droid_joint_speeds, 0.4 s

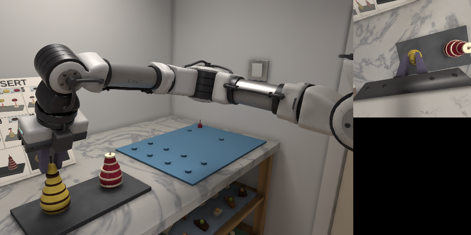R joints 3 93 -82 97 -112 97 89, 701 383 119, 43 3 -90, 5 -100 0, 18. Torso joints 627. Base. Camera 174 530 352, 70 -67 -25, -69 -72 2

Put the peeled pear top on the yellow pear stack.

[0.00, 0.00, 0.00, 0.00, 0.00, 0.00, 0.00, 0.65, 0.000, 0.000, 0.000, 0.000]
